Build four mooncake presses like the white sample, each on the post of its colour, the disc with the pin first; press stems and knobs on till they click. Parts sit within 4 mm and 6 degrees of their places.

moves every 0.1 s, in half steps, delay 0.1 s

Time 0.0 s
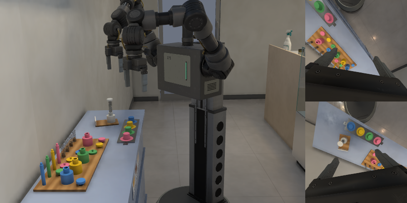C516 R444580688500600500561500421110e466485750 L476580584500600500561500421110e539508600

hold
R500496500 L500496500
R500488500e500488500 L500488500e500488500
R500476500e500474500 L500476500e500476500
R500464500e500462498 L500464502e500464498
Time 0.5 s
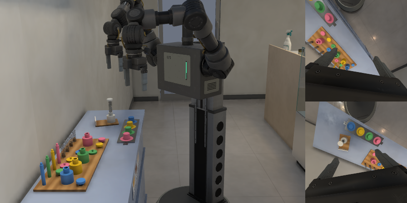C516 R444578688500600500561500421110e466485750 L476578583500600500561500421110e539507601

R502454501e500458500 L500454502e500456500
R502446501e503454503 L500446500e499450504
R500448500e503454503 L502448500e499452504
R500452500e502456500 L500452500e500454502
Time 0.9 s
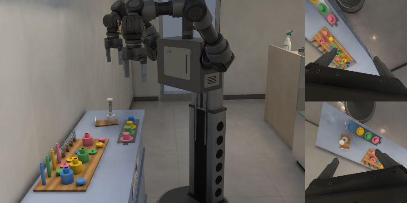C516 R444568688500600500561500421110e466476750 L476569583500600500561500421110e538499601

R500458500e500456500 L500456500e500456500
R500458500e500456500 L500456500e500456500
R500456500e500456500 L500456500e500456500
R500456500e500456500 L500456500e500456500
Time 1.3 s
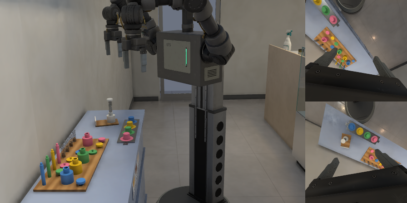C516 R444559688500600500561500421110e466467750 L476559584500600500561500421110e538489601

R500454500e500456500 L500456500e500456500
R500456500e500456500 L500454500e500456500
R500458500e500458500 L500456500e500458500
R500458500e500458500 L500458500e500458500
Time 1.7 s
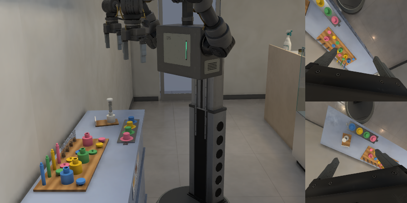C516 R444549688500600500561500421110e467457750 L476550584500600500561500421110e538480602

R500456500e500458500 L500458500e500458500
R500458500e500458500 L500458500e500458500
R500460502e500458500 L500458502e502458500
R500460502e498458500 L500460502e501458498
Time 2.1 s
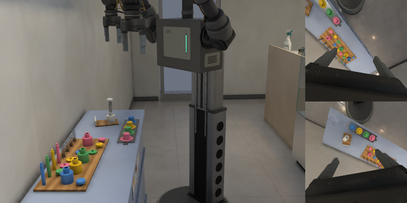C516 R444541688500600500561500421110e467449750 L476541583500600500561500421110e538471602

R500464500e498458499 L500464500e501460496
R500472500e495462495 L500472500e502464491
R500484500e495476497 L500484500e502478493
hold
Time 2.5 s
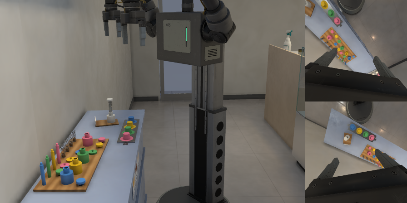C516 R444534688500600500561500421110e466440750 L476534584500600500561500421110e538463601

hold
R500498500
hold
hold
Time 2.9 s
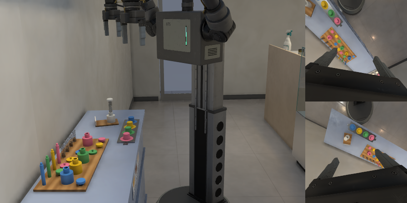C516 R444534688500600500561500421110e466439750 L476534584500600500561500421110e539462600

B498500502
B493500510
B486500523
R506496501 L508498500 B478499536
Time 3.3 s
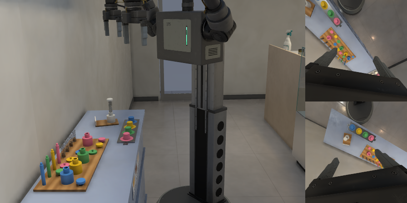C516 R445534687500600500562500422110e466439749 L479534583500600500563500422110e541462601

B470499547
L515494501 B463498555
R511496504 L511494504 B459498563
R505498503 L505496505 B455497570
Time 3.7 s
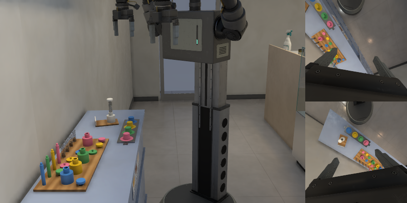C516 R462534680500600500573500432110e472439745 L512534582500600500574500432110e566462608

B452497573
B450496576
B450496576
B452496573
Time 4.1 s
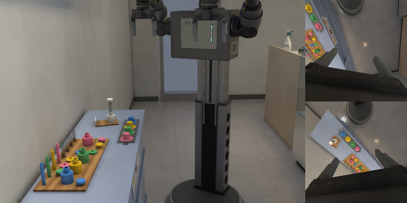C516 R489534675500600500587500451110e483439740 L560534591500600500587500451110e605462628

B455497567
B459497562
B464498553
B471498544
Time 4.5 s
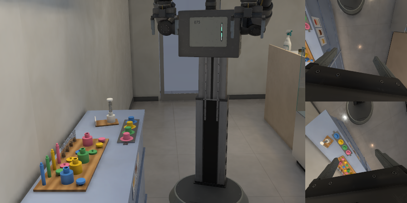C516 R514533676500600500595500469110e495439738 L600534609500600500595500470110e638462655

R493502498 L493502496 B478499533
B485499522
R495502495 L494502493 B493499510
B502499505
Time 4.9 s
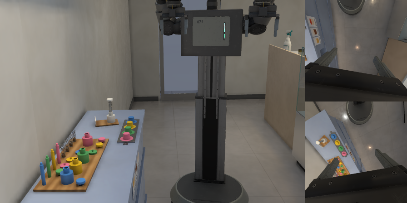C516 R524533679500600500597500478110e500439739 L616534619500600500598500478110e652462671

L493502496 B509499505
B516500509
R499502494 B523500513
B530500517
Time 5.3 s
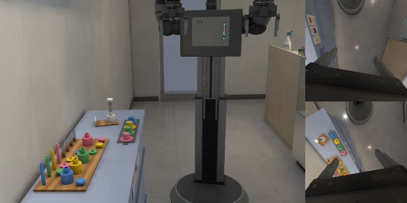C516 R523533674500600500598500479110e500439735 L615534615500600500598500479110e652462668

B536500519
B542501522
L501502496 B548501524
B553501525
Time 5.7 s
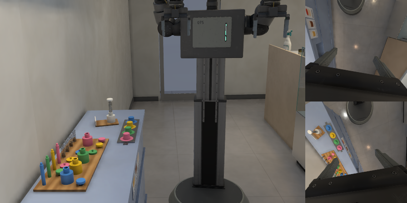C516 R525533654500600500599500484110e498439716 L620534600500600500599500484110e653462656

B558501526
B561502529
R503500497 B565502530
B568502530
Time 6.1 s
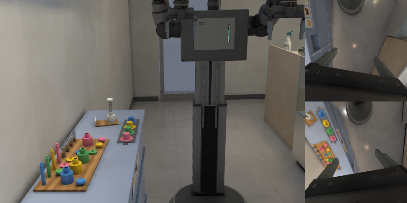C516 R529534624500600500600500492110e498439686 L628534577500600500600500492110e657462637

B570502530
B570503531
B570503531
B570503529
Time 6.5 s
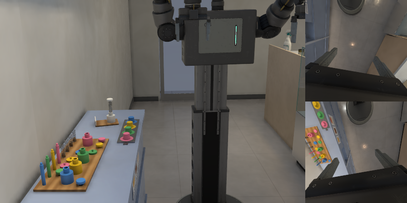C516 R538534589500600500600500501110e501439648 L641534551500600500600500501110e664462614

B570502527
B568502527
R500500500 B565502527
B563502526
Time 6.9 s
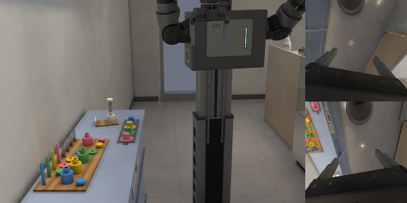C516 R549534555500600500600500510110e507439611 L655534527500600500600500510110e672462592

B559502524
B554502522
B549502519
B542501516
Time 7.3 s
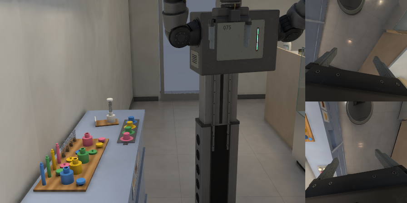C516 R561534528500600500599500517110e516439579 L669534508500600500598500517110e682462573

L495496505 B537501514
R495498505 L495496505 B531501512
B524501509
B518501506
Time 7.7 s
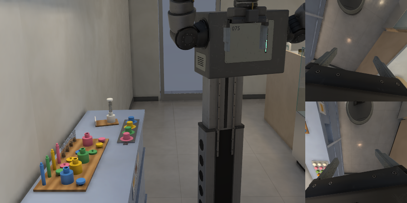C516 R569534512500600500598500521110e522439560 L677534497500600500598500522110e688462562

B510501503
B504501501
B502501495
R498498507 B505501487
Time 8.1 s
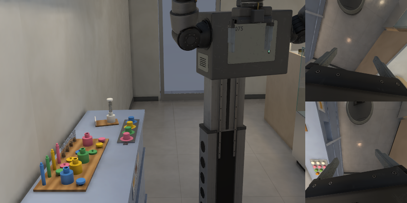C516 R570534508500600500598500522110e523439554 L679534493500600500598500522110e689462558

B509501477
L498502492 B514500467
R498504490 B517500457
L496504491 B520500448
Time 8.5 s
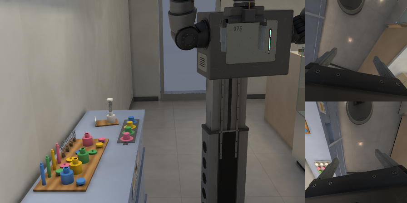C516 R563533507500600500599500515110e520439554 L670534484500600500599500515110e686462548

B523499440
B525499432
B527499427
R496500501 B529498422
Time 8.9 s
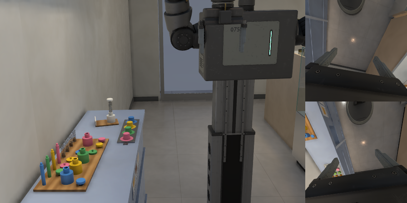C516 R545534502500600500600500497110e512439557 L646534461500600500600500498110e674462524

L498500499 B532498416
B533497414
B533497414
B533497413
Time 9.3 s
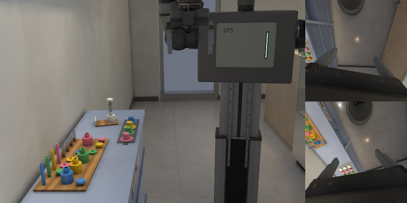C516 R520534502500600500597500474110e500439563 L609534438500600500597500474110e651462494

B533497414
B533497416
B531497421
B530497424
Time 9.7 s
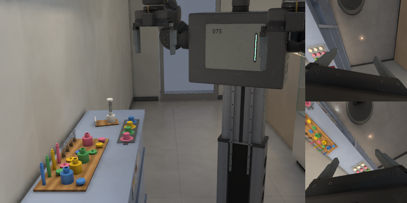C516 R494534509500600500587500451110e490439573 L564534426500600500587500451110e619462468

B528497430
B526497436
B523498444
L505498503 B521498452
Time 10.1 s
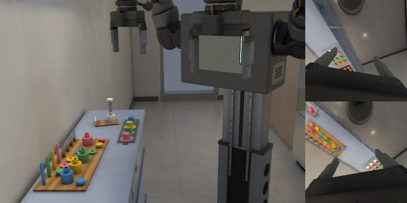C516 R474534520500600500575500434110e484439583 L525534423500600500575500434110e587462453

R504498501 B517498460
B514499467
B510499477
R504498499 L504498499 B506499485
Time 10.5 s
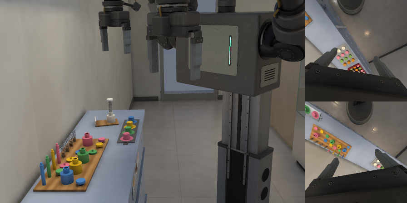C516 R464534527500600500567500426110e481439589 L504534425500600500567500426110e566462447

R504498499 L506498499 B503499493
L506498501
hold
hold
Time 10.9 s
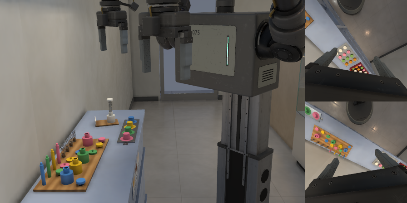C516 R462533528500600500565500424110e480439590 L501534425500600500566500425110e562462446

hold
hold
R483534508500526500460e453520501
R469568516500552500460e404546502
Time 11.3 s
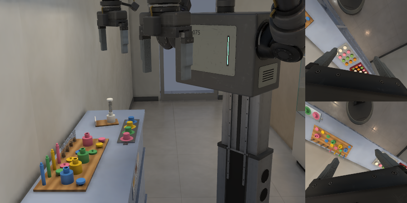C516 R462534528500600500564500423110e480439590 L501534425500600500566500425110e562462446

R454596523500574500460e371572502
R442608526500584500461e361594504
R439616529500590500500e362612508
R443614530500590500500e374624514
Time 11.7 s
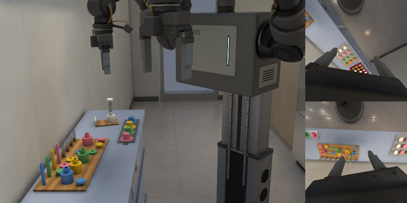C516 R453554533500600500515500401070e456453591 L501534425500600500566500425110e562462446

R448612531500590500500e387634519
R447612535500592500500e407632522
R445612536500590502500e430616525
R443610538500590502500e447610527
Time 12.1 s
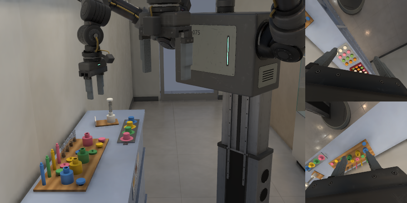C516 R441578539501600500452501412057e433480594 L501534425500600500566500425110e562462446

R442610541500590502500
R441606545498590500500
R440604549498590500500e476592545
R441600555500590502500e481588550
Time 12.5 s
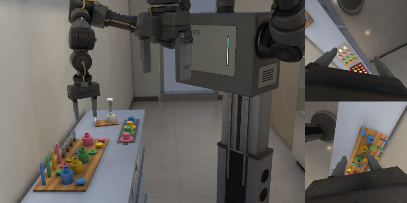C516 R429601548501600500408501460057e424501601 L501534425500600500566500425110e562462446

R441594561500590502500e489580550
R440590566499590502500e496584561
R438586575498590500500
R437578581498590500500
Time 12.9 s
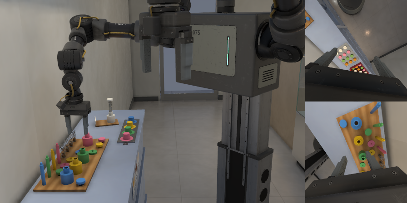C516 R416621562500600500403500524057e421519612 L501534425500600500566500425110e562462446

R437570587500590502500
R442564586500586502500
R455562568500576500500
R471560544498560500500
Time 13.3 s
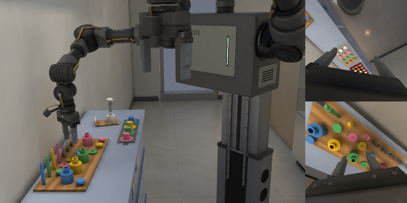C516 R404635579501600500436500577057e423530624 L501534425500600500566500425110e562462446

R486538520499532502500
R495514505500512502500
hold
hold
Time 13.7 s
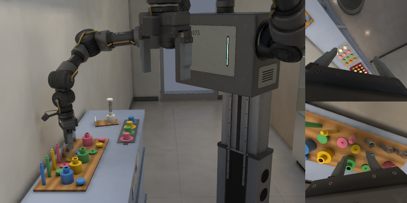C516 R401642583500600500454500589057e424535627 L501534425500600500566500425110e562462446

hold
hold
R500528500
R501558498
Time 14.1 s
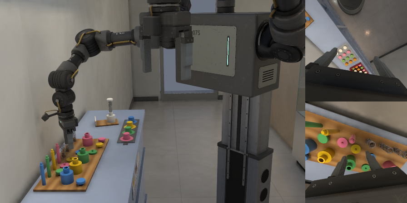C516 R401642583500600500454500589057e424535626 L501534425500600500566500425110e562462446

R501572498
R500566498e499534471
R500550500
R500528500
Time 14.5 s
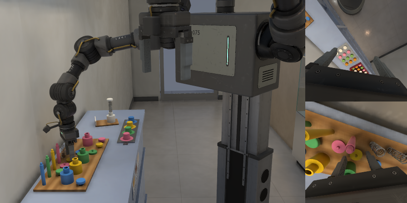C516 R401656583500600500454500589057e423543621 L501534425500600500566500425110e562462446

R502512500
hold
hold
R500500500500500500480
hold
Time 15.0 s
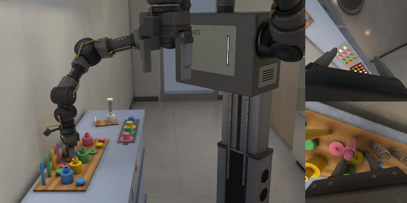C516 R401659583500600500454500589057e423545619 L501534425500600500566500425110e562462446

hold
hold
hold
hold
R500472500500500500494
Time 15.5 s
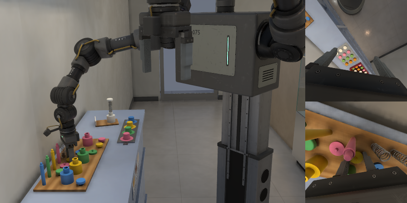C516 R401659583500600500454500589040e423545619 L501534425500600500566500425110e562462446

R503442503
R514418523
R529414551
R549440583
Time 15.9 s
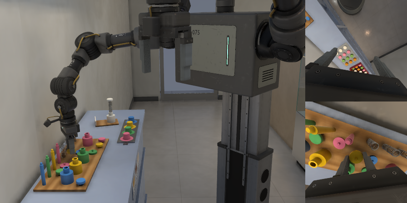C516 R403647586500600500454500589040e424539625 L501534425500600500566500425110e562462446

R563478610
R571500625
R571502623
R572504622
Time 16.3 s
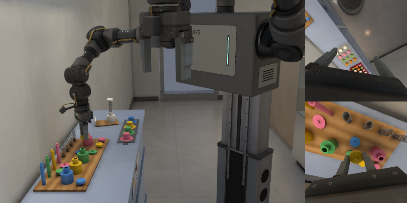C516 R415642608500600500454500589040e433534649 L501534425500600500566500425110e562462446

R572506622
R572508622
R571512623
R571514623
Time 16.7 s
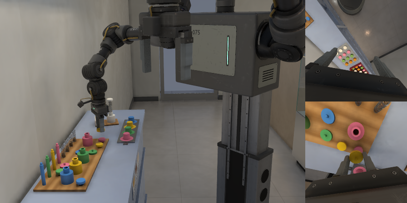C516 R430643634500600500454500589040e449531670 L501534425500600500566500425110e562462446

R570514621e592476564
R570514621e593478560
R570514619e586482549
R570514621
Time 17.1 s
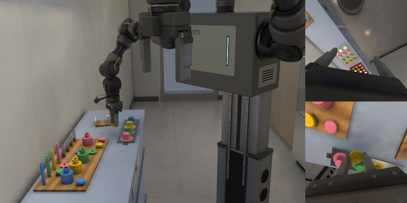C516 R445646659500600500454500589040e468527684 L501534425500600500566500425110e562462446

R570514619
R560510603e559488523
R546508580
R525504543
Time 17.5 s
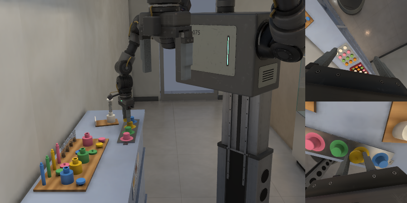C516 R458649682500600500454500589040e482523691 L501534425500600500566500425110e562462446

hold
hold
hold
hold
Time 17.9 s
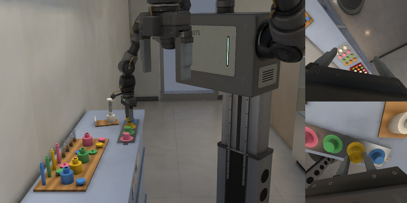C516 R460649686500600500454500589040e486523692 L501534425500600500566500425110e562462446

R500506500
R500514498
R500516498
R500512498
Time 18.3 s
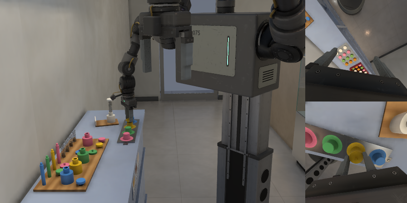C516 R460651685500600500454500589040e485524692 L501534425500600500566500425110e562462446

R500508498
R500506500
hold
R500502500
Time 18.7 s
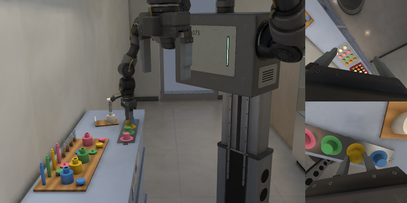C516 R460653685500600500454500589040e483525691 L501534425500600500566500425110e562462446

hold
hold
R500502500500500500517
hold
hold
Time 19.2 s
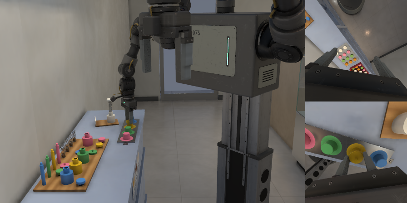C516 R460653685500600500454500589049e483525691 L501534425500600500566500425110e562462446

hold
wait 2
R502480500
R498462492
R482458457
